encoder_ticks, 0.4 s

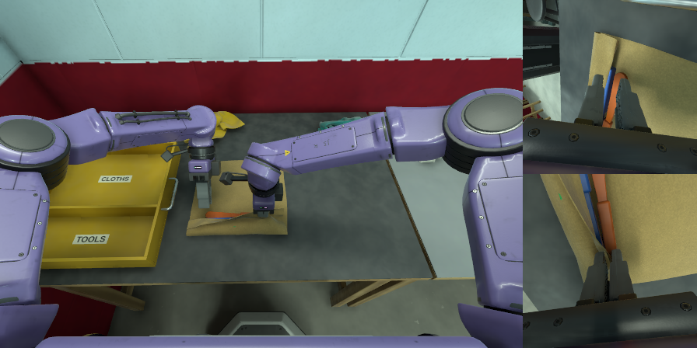R joints 106 14 59 103 81 72 -29, 424 -5 46, 0 1 -100, 100 0 0, 8. L joints 99 23 52 74 -8 -112 -17, 446 154 54, -65 -1 -76, 76 1 -65, 19. Torso joints 733. Base. Head 0 54. Camera 123 0 639, 58 0 -81, 0 -100 0
3251,2212,2722,3216,2966,2863,1722,8,3170,2304,2640,2885,1962,779,1853,19,733,0,0,2048,2048,2668

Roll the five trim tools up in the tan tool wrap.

3253,2215,2721,3231,2961,2860,1736,0,3170,2304,2640,2885,1962,779,1854,19,733,0,0,2048,2046,2667
